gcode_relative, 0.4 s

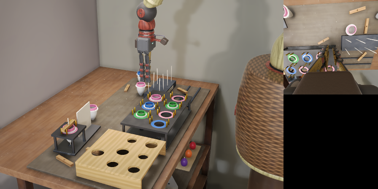R 603 -106 151, -1 1 -100, 0 -100 -1, 15. Base. Camera 89 1158 687, 36 -84 -41, -92 -39 0

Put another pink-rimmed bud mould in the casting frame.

G91 G1 X56.1 Y-60.6 Z-3.4
